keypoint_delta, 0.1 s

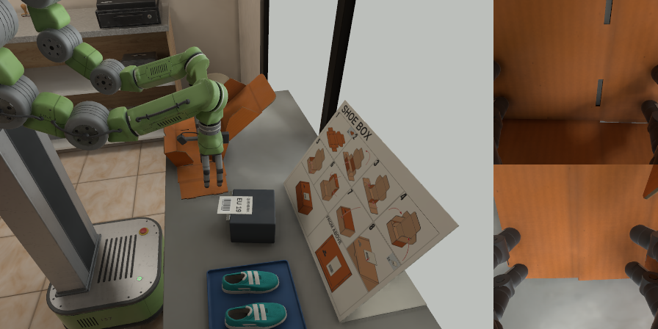R -123 625 743, -8 100 2, -20 -3 98, 93, tips 19 -55 147, 18 54 146, -18 55 146, -18 -55 147. L -176 643 1010, 1 100 0, -20 0 98, 126, tips 18 72 146, 18 -73 147, -18 -72 147, -18 72 146. Base. Camera 658, -1 63 78, 100 2 0

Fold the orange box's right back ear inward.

R484497517507507515505490522t500500500i500502501m500500500r500500500 L497513500503501489496501512t499489504i500510503m500502501r500498501 B500500500
